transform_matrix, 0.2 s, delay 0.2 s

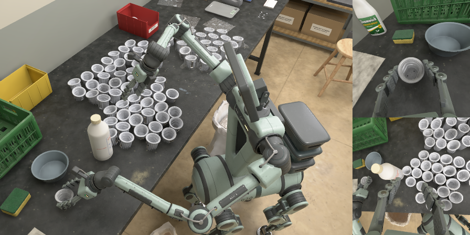R 534 -185 282, 39 -18 -90, -84 -47 -27, 60. L 852 72 50, 76 -22 -61, -28 -96 0, 65. Camera 633 747 1140, -20 -65 -73, -97 26 4
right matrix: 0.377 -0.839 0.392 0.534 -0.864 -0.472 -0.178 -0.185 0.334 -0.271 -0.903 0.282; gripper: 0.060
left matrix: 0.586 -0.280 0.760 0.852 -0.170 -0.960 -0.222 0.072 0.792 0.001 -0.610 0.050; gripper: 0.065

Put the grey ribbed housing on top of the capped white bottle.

left matrix: 0.581 -0.308 0.754 0.852 -0.187 -0.952 -0.244 0.071 0.792 0.001 -0.610 0.082; gripper: 0.060
